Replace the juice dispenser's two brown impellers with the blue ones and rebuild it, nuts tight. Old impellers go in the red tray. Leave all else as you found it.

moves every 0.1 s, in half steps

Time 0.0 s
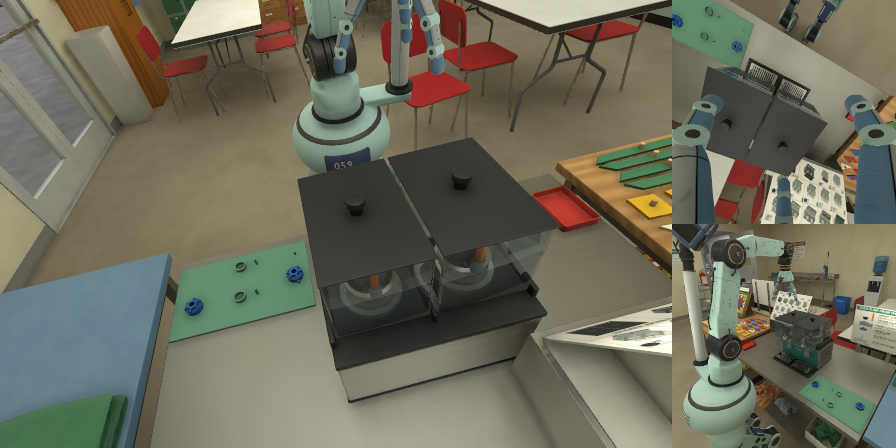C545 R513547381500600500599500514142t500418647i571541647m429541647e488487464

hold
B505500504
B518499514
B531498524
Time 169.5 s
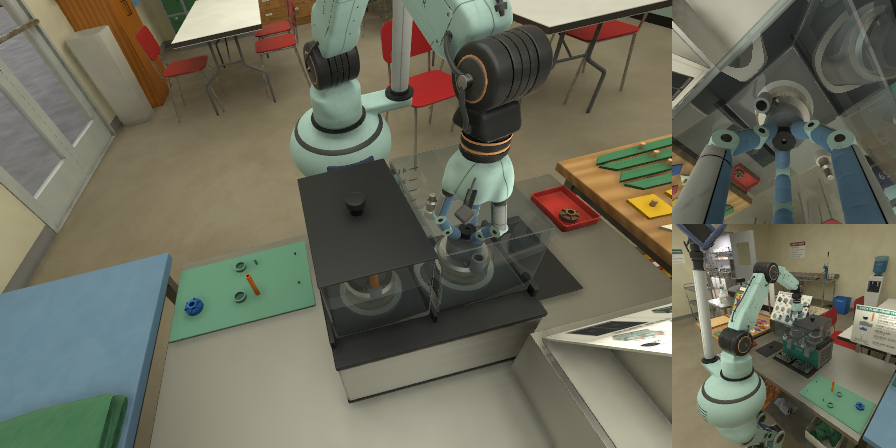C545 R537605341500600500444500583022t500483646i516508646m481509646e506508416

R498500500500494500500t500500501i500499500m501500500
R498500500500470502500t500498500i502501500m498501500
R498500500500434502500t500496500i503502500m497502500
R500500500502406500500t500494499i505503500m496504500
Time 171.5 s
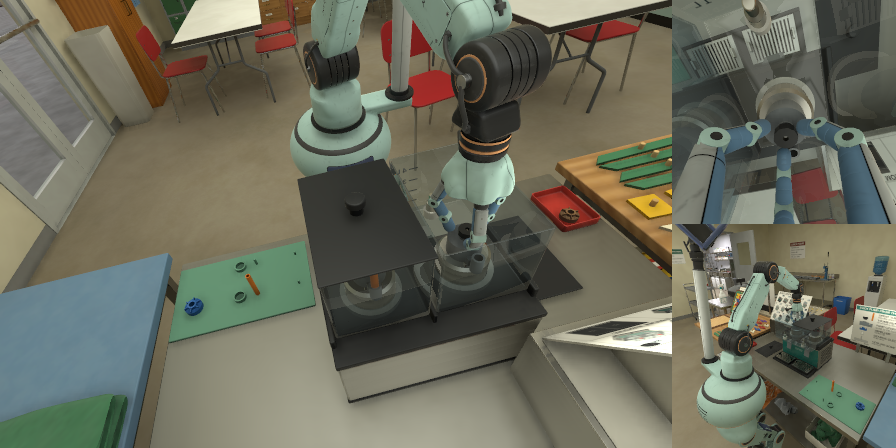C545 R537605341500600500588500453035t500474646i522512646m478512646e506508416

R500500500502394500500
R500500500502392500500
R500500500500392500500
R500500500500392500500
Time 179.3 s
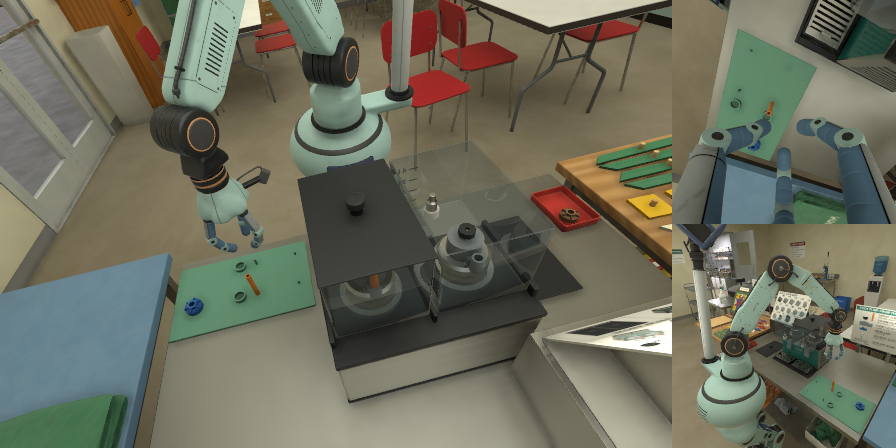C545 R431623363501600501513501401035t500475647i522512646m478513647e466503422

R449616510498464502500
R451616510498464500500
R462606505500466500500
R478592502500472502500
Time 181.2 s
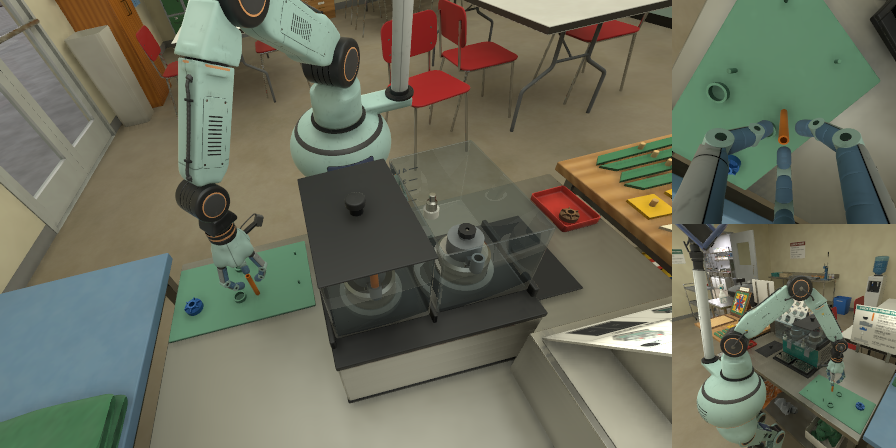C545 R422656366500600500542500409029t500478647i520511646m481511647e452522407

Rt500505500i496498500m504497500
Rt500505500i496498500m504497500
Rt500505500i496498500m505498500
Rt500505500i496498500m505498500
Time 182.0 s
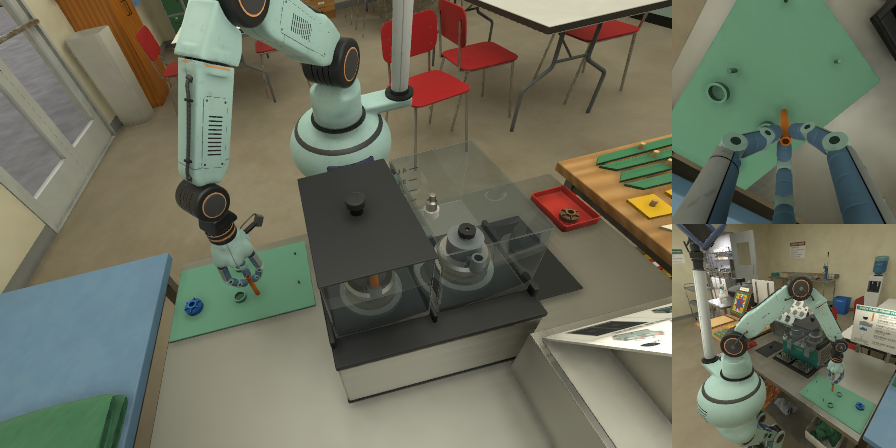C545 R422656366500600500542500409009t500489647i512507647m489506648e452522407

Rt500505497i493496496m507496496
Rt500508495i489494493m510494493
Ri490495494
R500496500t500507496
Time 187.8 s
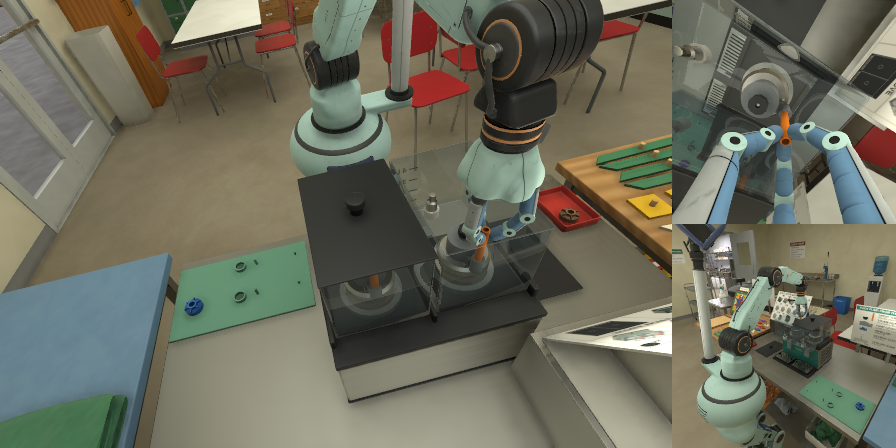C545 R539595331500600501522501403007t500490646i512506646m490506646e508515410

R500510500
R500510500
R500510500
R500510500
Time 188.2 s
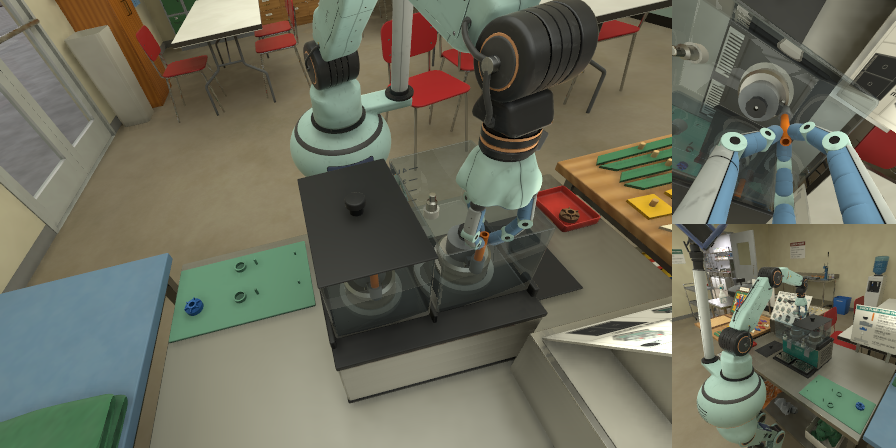C545 R539598331500600501522501403007t500490646i512507646m490506646e508515410

R500510500
R500510500
R500498500
hold
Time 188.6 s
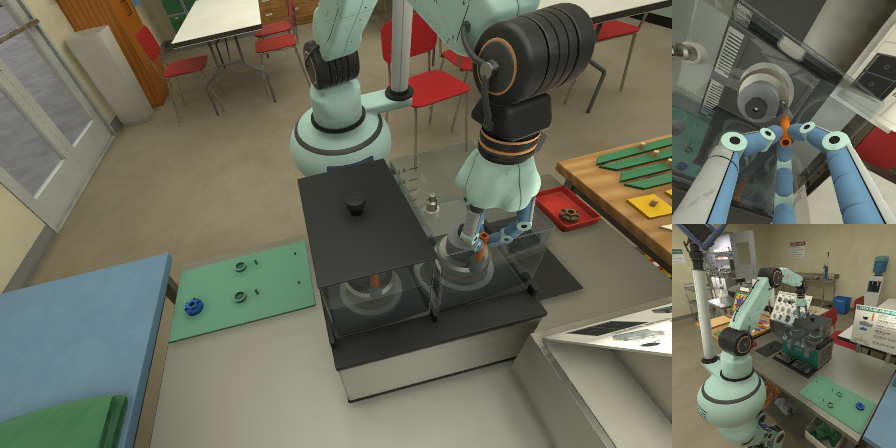C545 R539598331500600500522500403007t500490646i512506646m490506646e508515410

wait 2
R500500500
hold
Rt500503499i495498498m505498498
R500502500t500499500i499500500m501500500
Rt500498500i502501500m498501500
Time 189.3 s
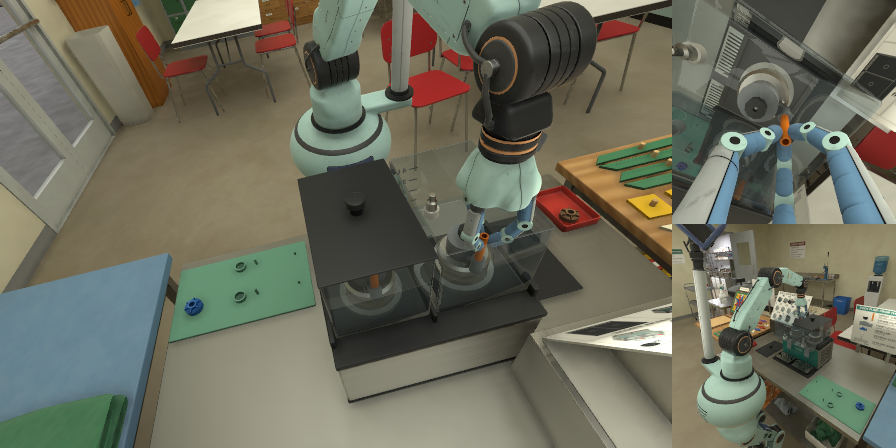C545 R539598331500600500522500403009t500489647i512507646m490506647e508515410

Rt500496500i504502500m496502500
R500488500t500489500i509505500m490505500
R500468500t500489500i509505500m490505500
R505448505i505503500m493504500
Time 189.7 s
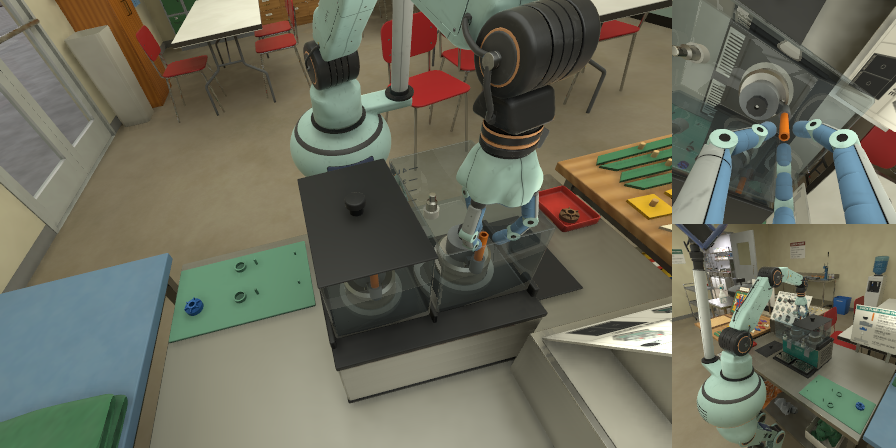C545 R539595331500600501522501403027t500479646i519511646m482510647e508514410

R513436514498498500500m497502500
R528444531498496500500
R551460553500494500500
R569478570502494500500
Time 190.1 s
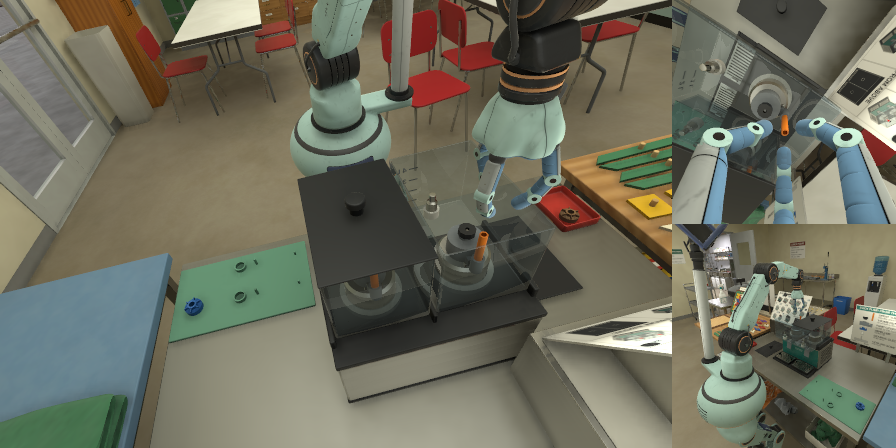C545 R545583338500600499525499403032t500476646i521512646m479512647e509509416

R577490581502496500500
R577502581500496500500
R574514577500494500500
R569538570502494500500
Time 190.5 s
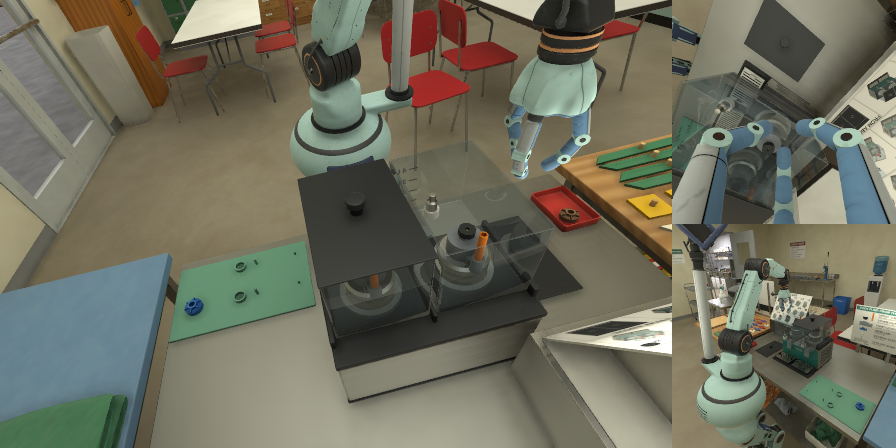C545 R562584355499600499529499404032t500476646i521512646m479512647e513504426

R561566562502494500500
R551590551502494498500
R541602541500494498500
R533608534
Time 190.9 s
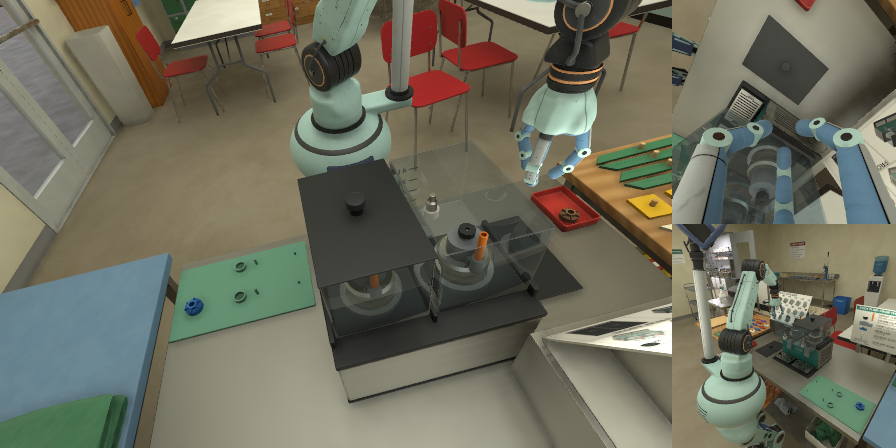C545 R573602367500600500533500406032t500476646i521512646m479512647e519506427

R530610529500496500500
R525610526500494498500
R523616524500494498500
R523614522500494500500
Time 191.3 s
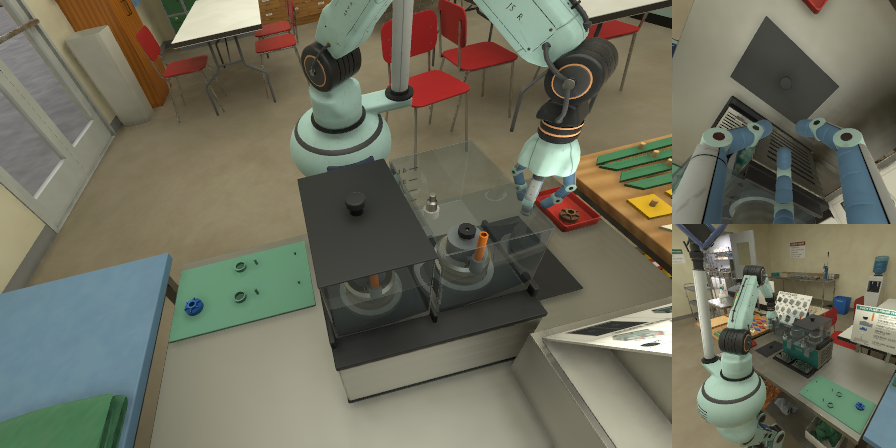C545 R579627373500600500536500407032t500476646i521512646m479512647e528514422

R523612522500494500500
R521612522500494498500
R518606519500494498500
R512586512
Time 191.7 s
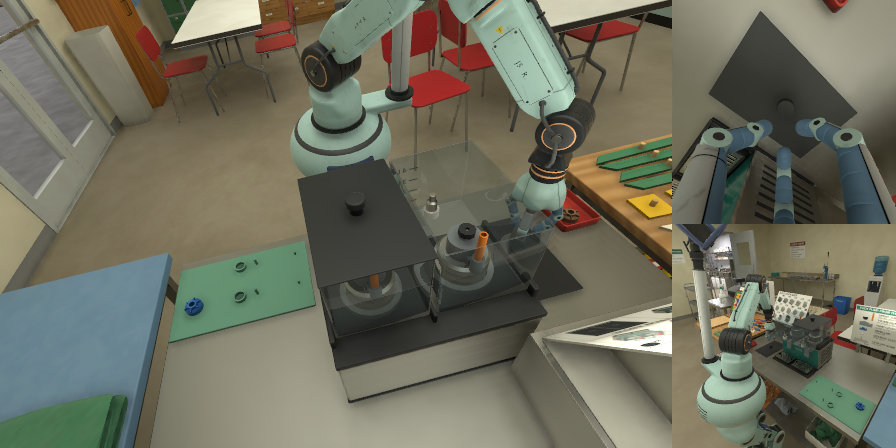C545 R584651377499600500540500409032t500476646i521512646m479512647e537527417

R507562505500498498500
R502538502500498498500
R500516500
hold
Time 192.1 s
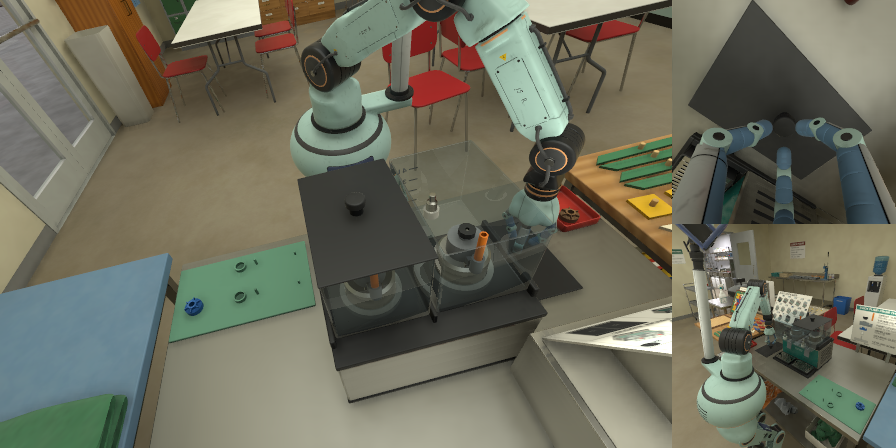C545 R585661378500600500542500409032t500476646i521512646m479512647e540532415

hold
R500500500t500494500i505503500m495503500
Rt500491500i508505500m492504500
Ri507504500
Rm496502500
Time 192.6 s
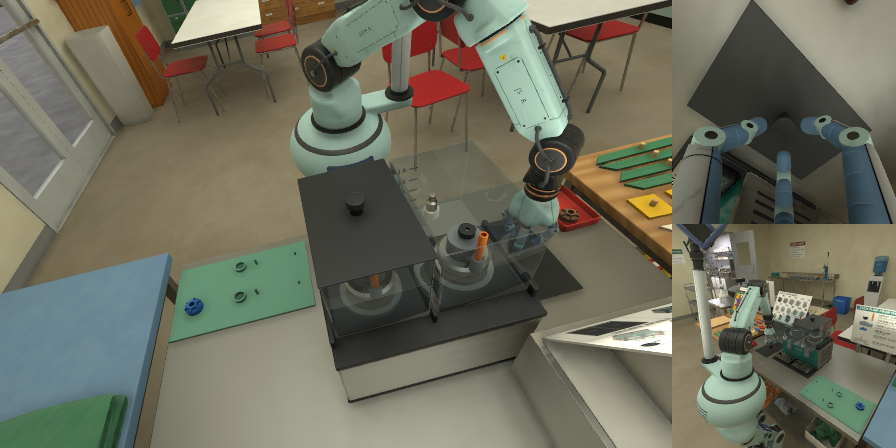C545 R585661378500600500542500409047t500468646i527516646m473515647e540532415

R500512500
R500524500
R500528500
R500526500
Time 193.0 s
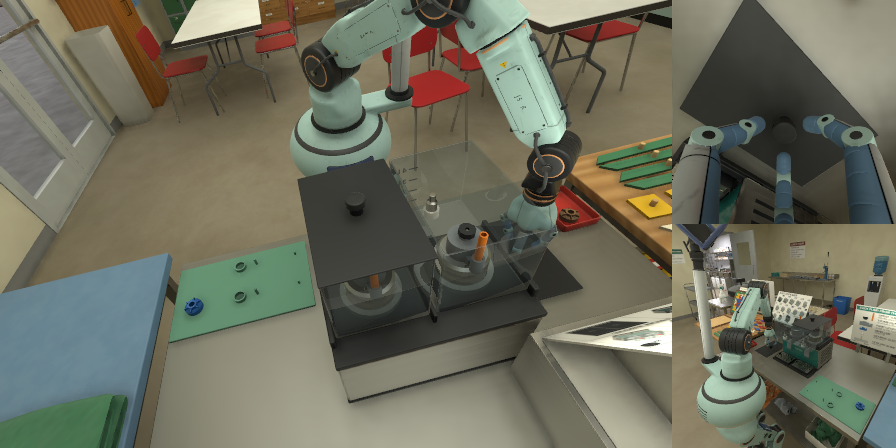C545 R585665378500600500542500409050t500467646i529517646m471516647e541535414

R500516500
hold
hold
Rt500505500i496498500m505497500
hold
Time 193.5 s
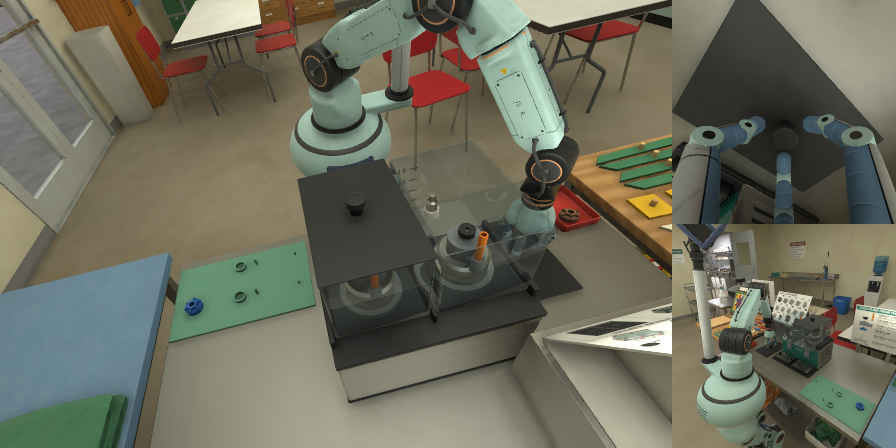C545 R585667378500600500542500409048t500468646i528516646m472516647e541537414

Rt500505500i496498500m505497500
Rt500505500i496498500m505497500
Rt500504500i496498500m505497500
Rt500504500i496498500m505497500
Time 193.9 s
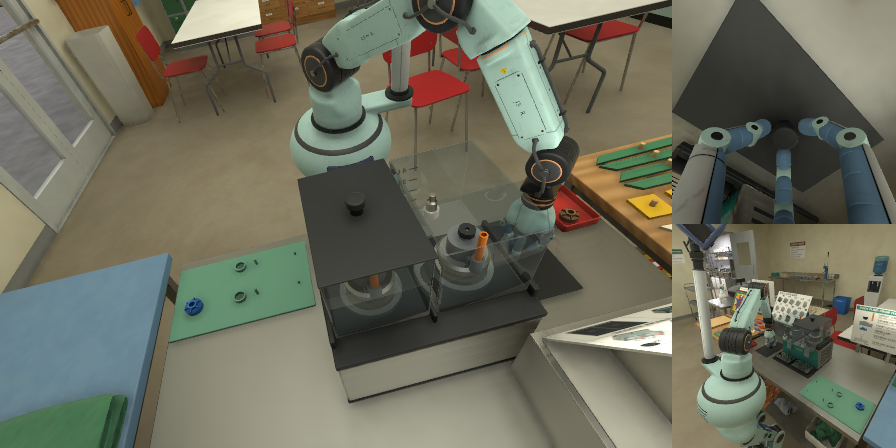C545 R585667378500600500542500409035t500475646i523513646m479512647e541537414

Rt500504500i496497500m505497500
Rt500504500i496497500m505497499
Rt500504500i496497500m501500499
Rt500501500i499499500m503499499
Rt500506497i492496496m511494495
Rt500510495i486492493m517490492
R500498500t500510495
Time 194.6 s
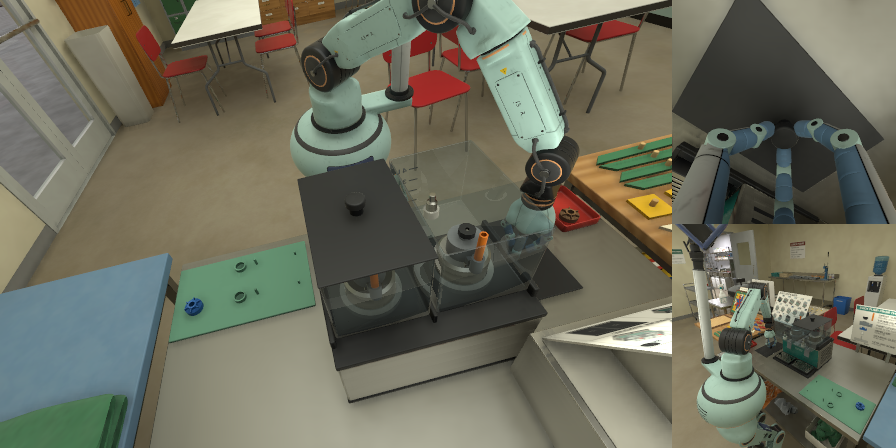C545 R585667378500600500542500409025t500480646i519511646m482510647e541537414

R500478500m515491493
R500452500m514492493
R500422500t500511495i485493492m516491491
R500398502i486493493m515491492
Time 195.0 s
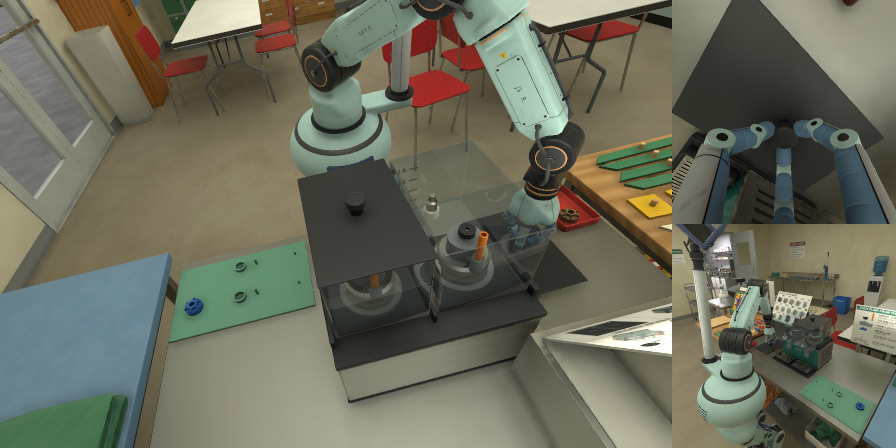C545 R585657378500600500542500409025t500480646i519510646m483510647e539530416

R500384502t500512495i484492492m517490491
R500382500t500513494i483491491m519489489
R500382500t500514494i482491490
R500380500
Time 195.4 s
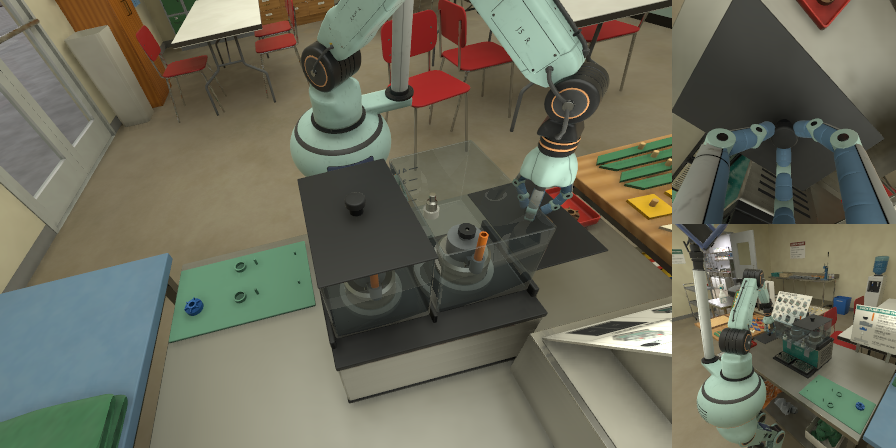C545 R585632378501600500542499409025t500480646i518510646m483510647e531516423

R500380500
R500380500
R495380497
R491382496
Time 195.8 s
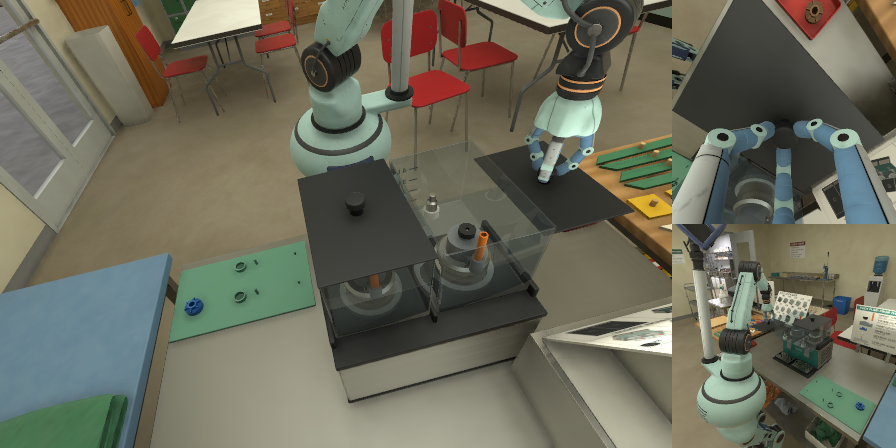C545 R585606378500600500542499409024t500480646i518510646m483510647e524506430

R482380491
R471386485
R455396476500502502500
R441406467
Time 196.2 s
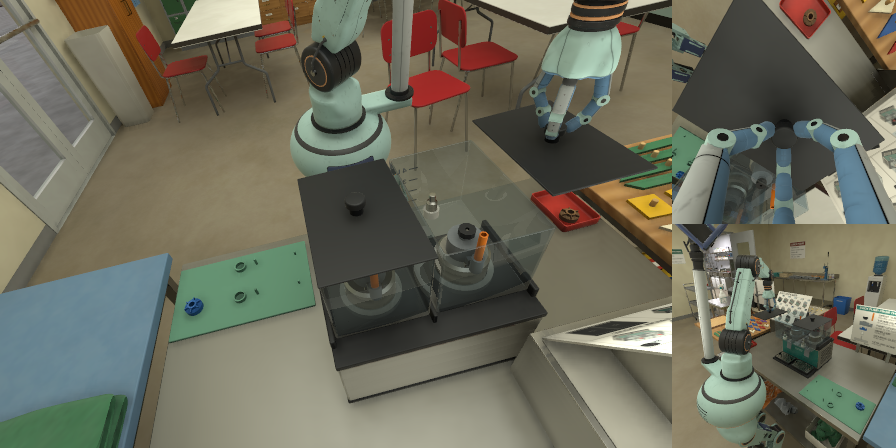C545 R578581375500600500541500409024t500480646i518510646m483510647e516500434

R425424458
R411444450
R400464446
R399482444
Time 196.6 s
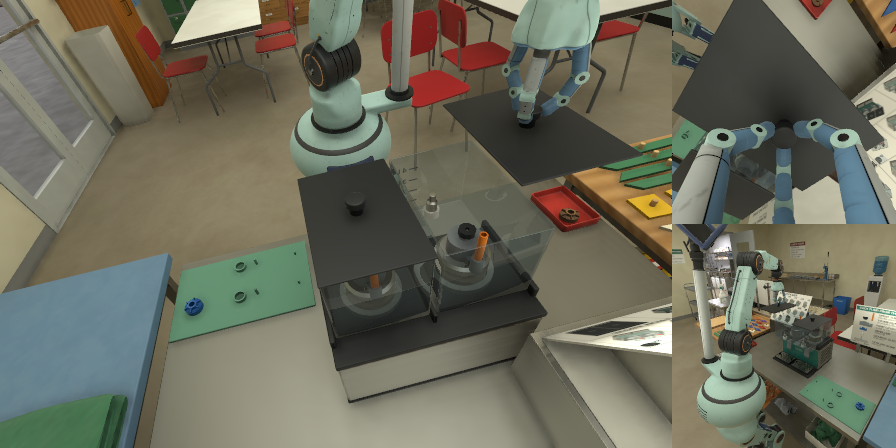C545 R559568364500600500541500409024t500480646i518510646m483510647e507496435

R399498444
R402508448
R423526458
R448542471
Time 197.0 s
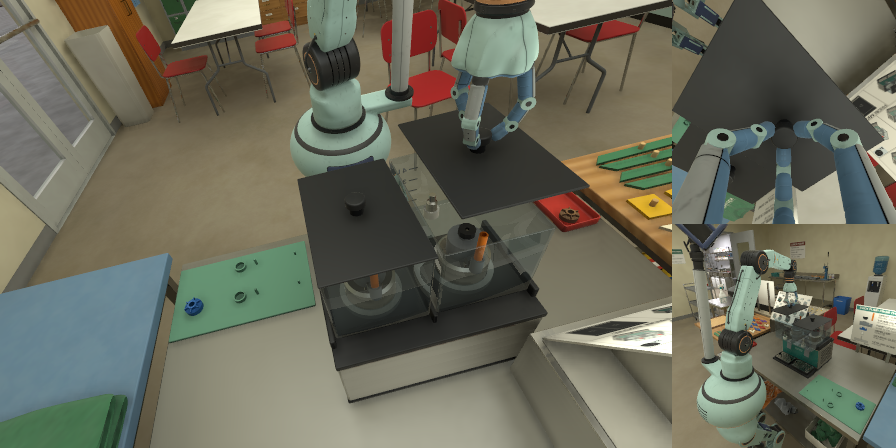C545 R539570353500600500541500409024t500480646i518510646m483510647e501496432

R475544487
R493538497
R500522500
hold
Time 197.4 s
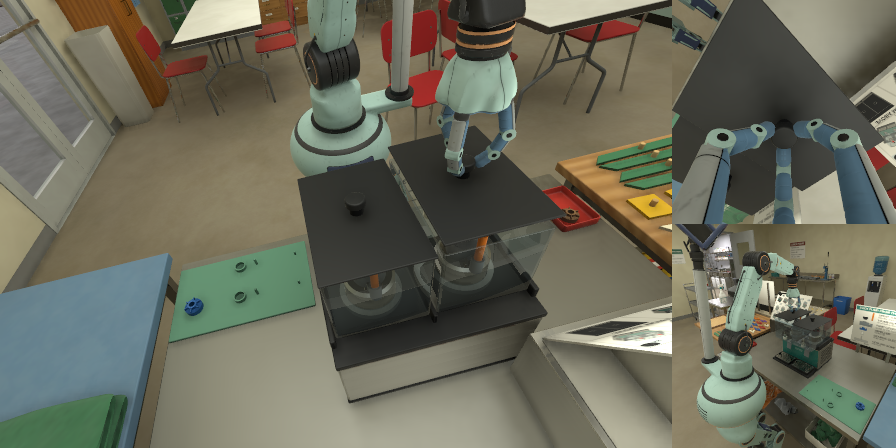C545 R535578352500600500541500409024t500480646i518510646m483510647e501497430

hold
hold
R500500500
R500504500
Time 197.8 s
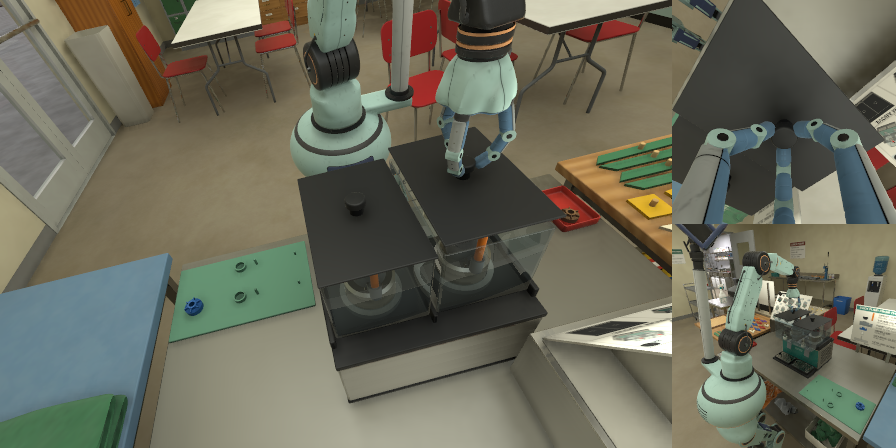C545 R535578352500600500541500409024t500480646i518510646m483510647e501497430

R500504500
R498504500
R498506500m519488489
R500506500
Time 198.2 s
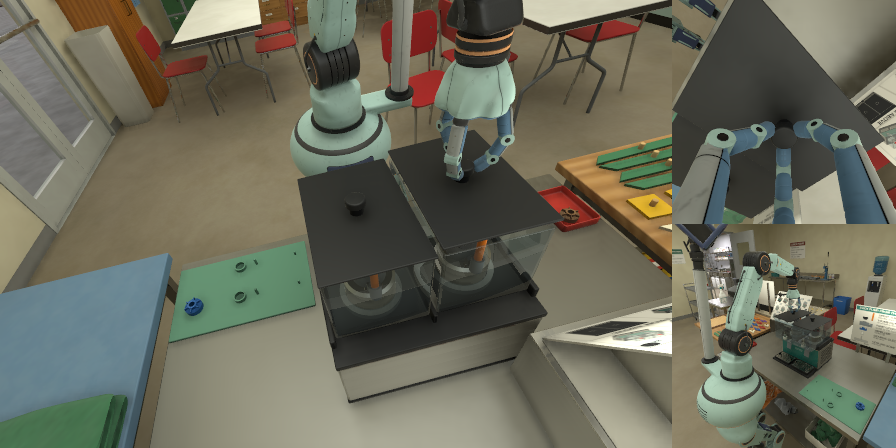C545 R535580352500600500541500409024t500480646i518510646m483509647e501497430

R500506500
R500508500
R500508500
R500506500
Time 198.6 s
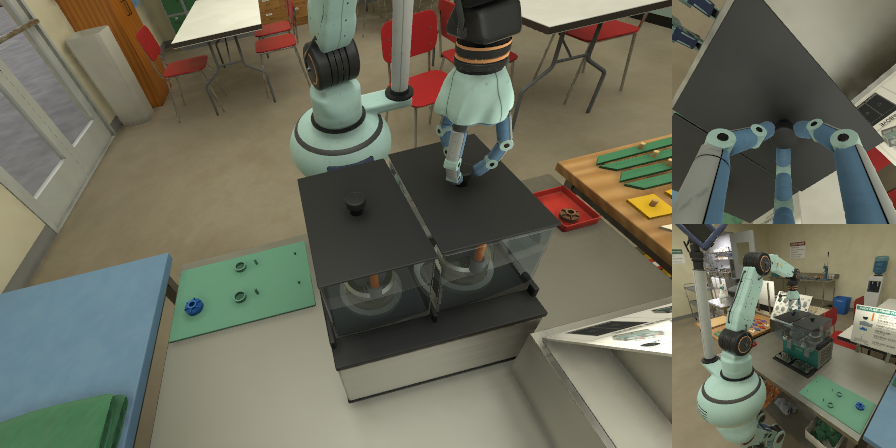C545 R535582351500600500541500409024t500480646i518510646m482509647e501498429

R500506500
R500508500
R500506500
hold
hold
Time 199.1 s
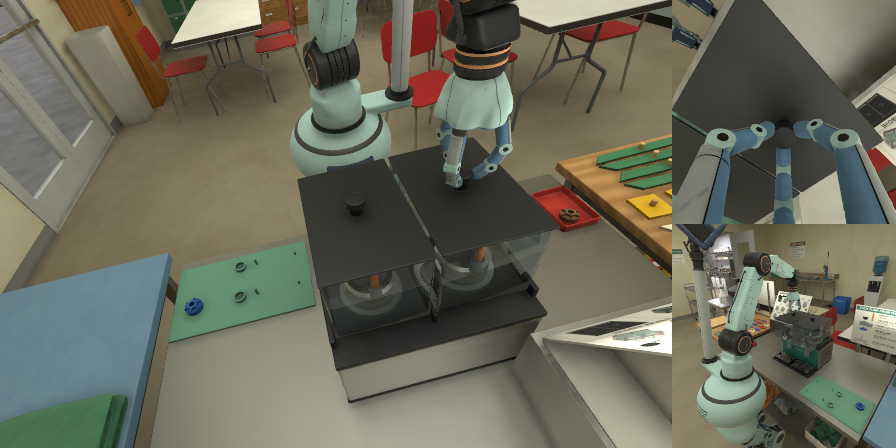C545 R535583351500600500541500409025t500479646i518510646m482510647e501498429

R500502500t500507497i491495496m510494495
R500504500t500499500i499500500m501500500
Rt500498500i502501500m498501500
R500498500t500496500i503502500m497502500
R500480500t500490500i509505500m490506500
R496458501t500489500i510506500m489507499
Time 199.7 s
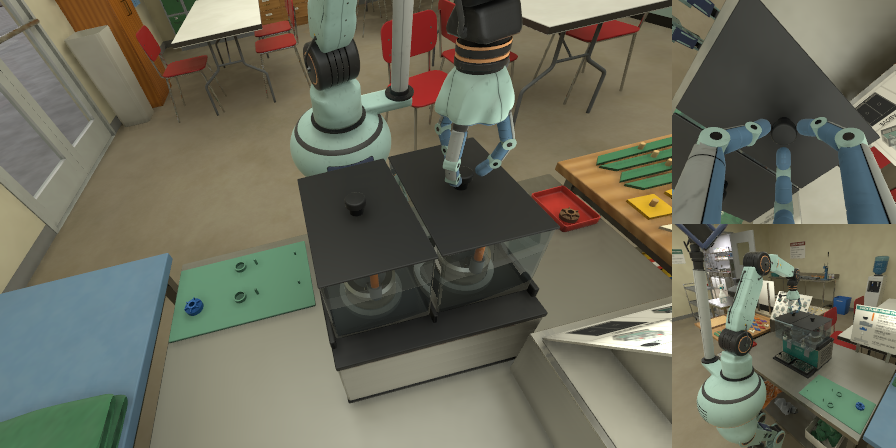C545 R535580351500600500541500409040t500472646i524514646m476513647e501498429

R481444498t500493500i506504500m493505499
R462442493
R432452485
R404468478
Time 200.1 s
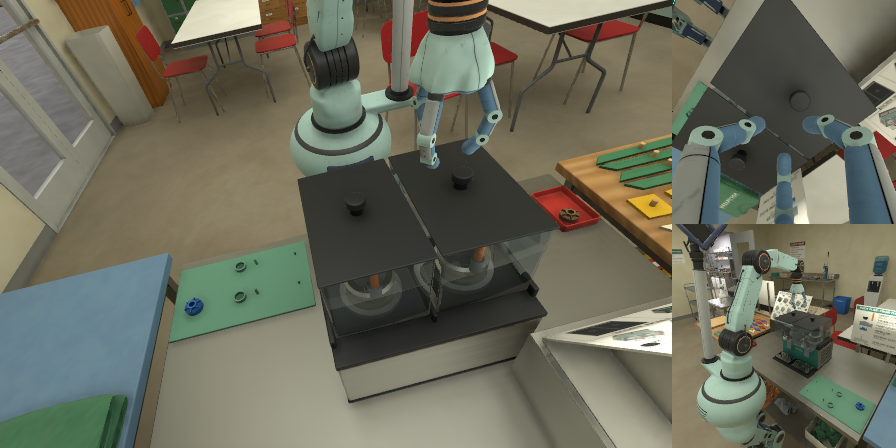C545 R524569349500600500541499409050t500467646i528517646m471517646e498496432

R389486475
R385500474
R393516476
R408532479500498502500
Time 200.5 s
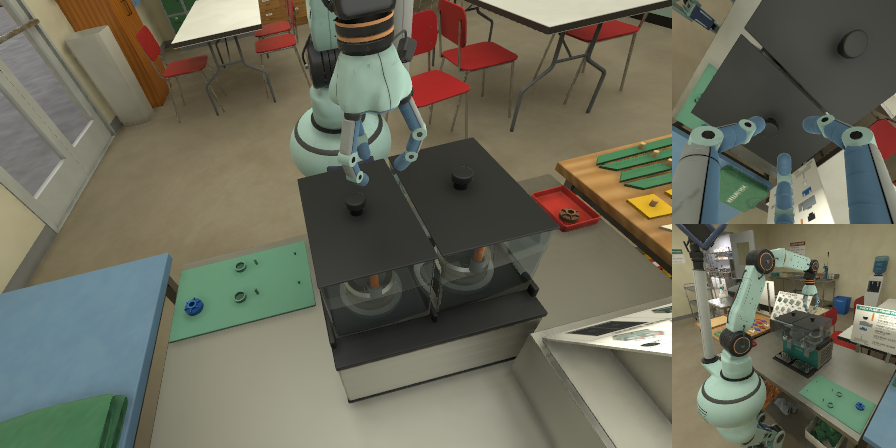C545 R500570344501600500541500409050t500467646i528517646m471517646e491496430

R440548487
R470558492
R489554498
R498542500
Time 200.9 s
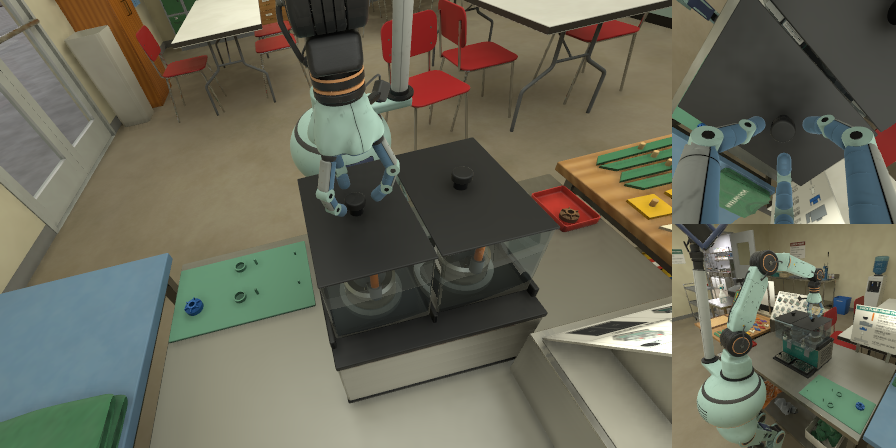C545 R493582342500600500542500409050t500467646i528517646m471517646e489497427

R500524500
hold
hold
hold
Rt500504500i497498500m503498500
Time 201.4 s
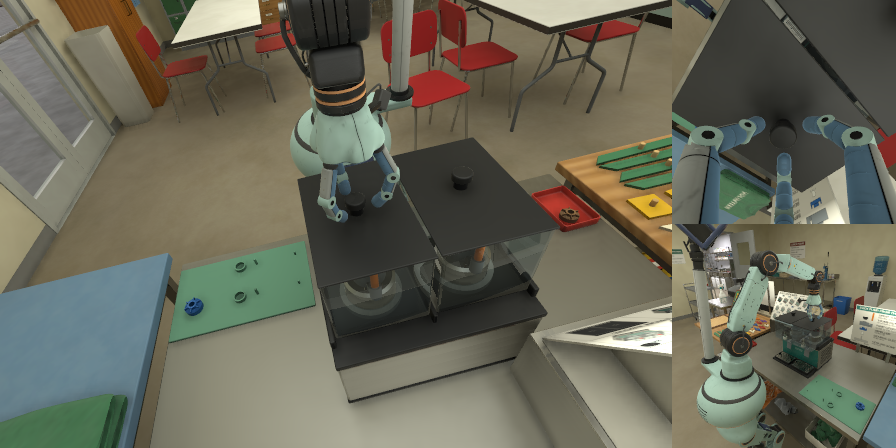C545 R493583342500600500542500409050t500467646i528517646m471517646e489498427

hold
Rt500504500i497498500m503498500
Rt500504500i497498500m503498500
Rt500504500i497498500m503498500
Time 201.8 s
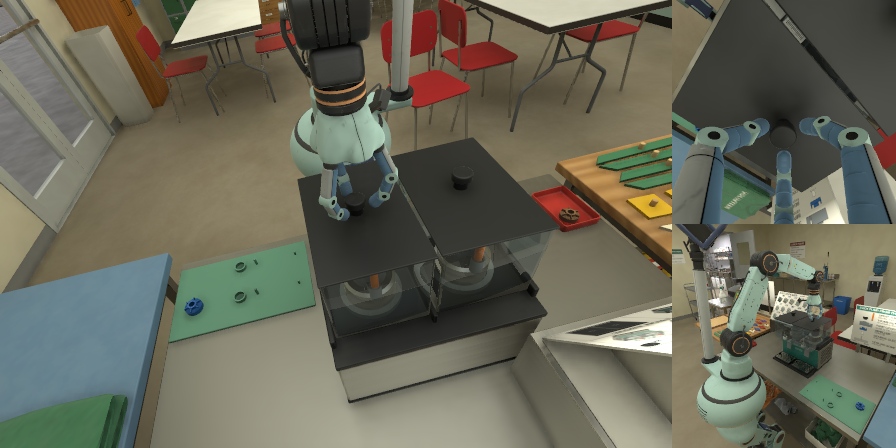C545 R494583342500600500542500409040t500473646i524514646m475514646e489498427

Rt500504500i497498500m503498500
Rt500504500i497498500m503498500
Rt500504500i497498500m503498500
Rt500499500i497498500m503498500
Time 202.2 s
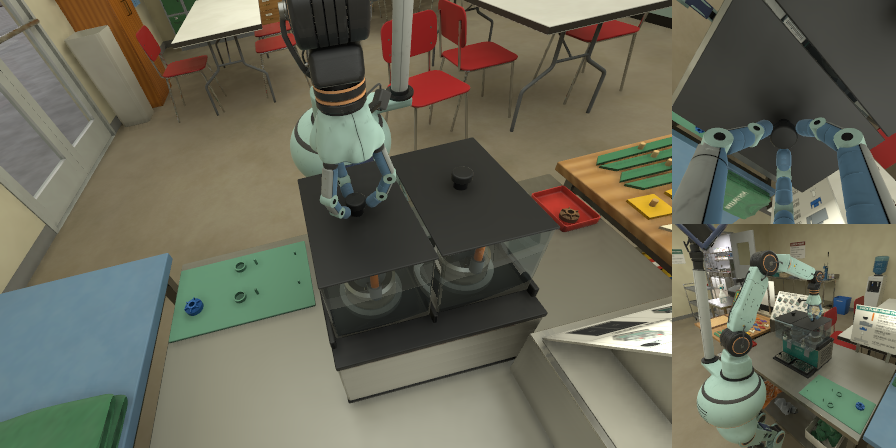C545 R493583342500600500542500409032t500477646i521512646m478512646e489498427

Ri497498500m503498500
Ri496498500m503498500
Ri501500500m503498500
Rt500504499i496498498m503499499
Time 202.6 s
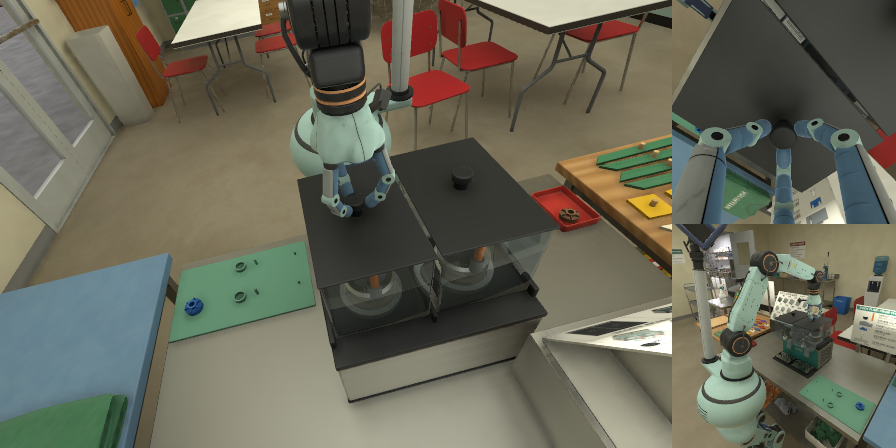C545 R494583342500600500542500409030t500475646i520511646m481510646e489498427

Rt500510497i489494495m510495496
Rt500514494i482490491m516491491
Rt500511495i485491492m514492492
R500488500
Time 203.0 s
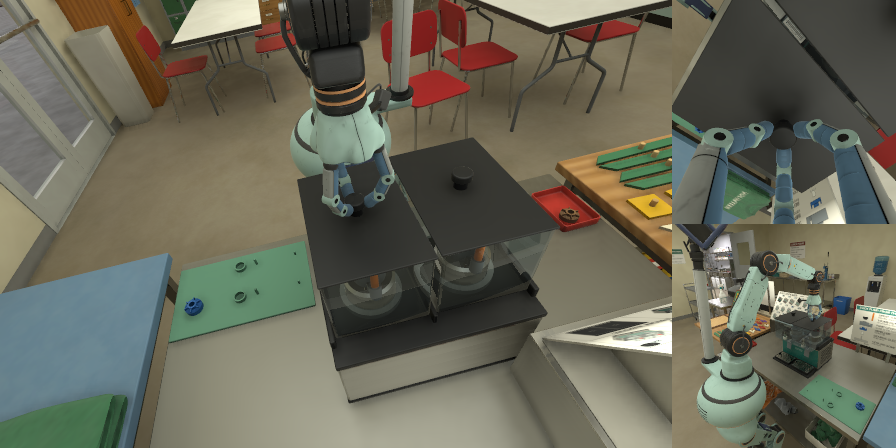C545 R494583342500600500542500409025t500478645i517510646m483510645e489498427

R500466500
R504438501t500512495i484491491m514492492
R509414506
R527414513i483490491m515491492
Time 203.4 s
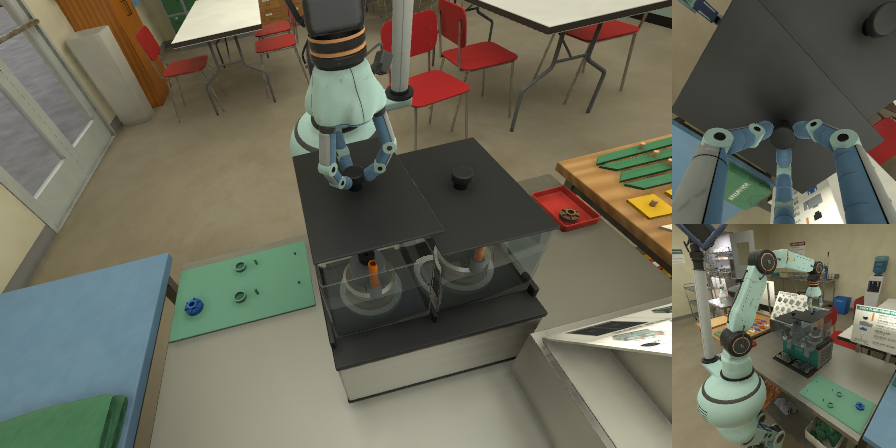C545 R495569343500600500542500409025t500478646i517510645m483510645e489496429

R551430523
R576452532
R598470542
R609486548
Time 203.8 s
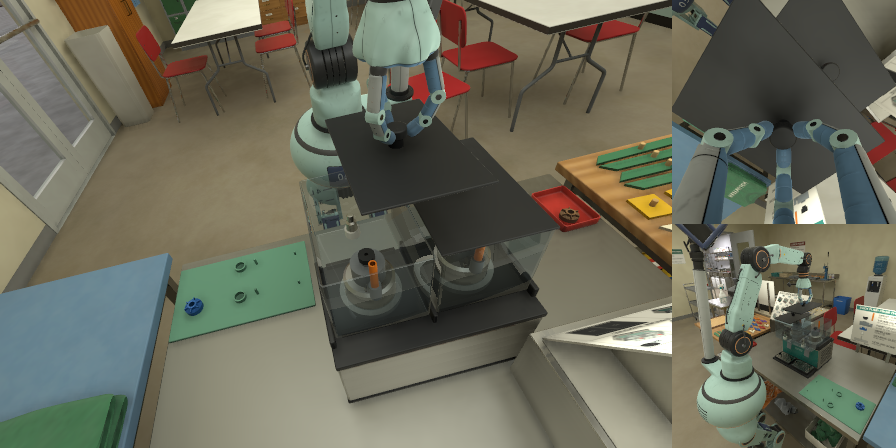C545 R513560351499600500542500409025t500478646i517510646m483509645e492493435

R611492548
R611496548
R613498547
R611500548
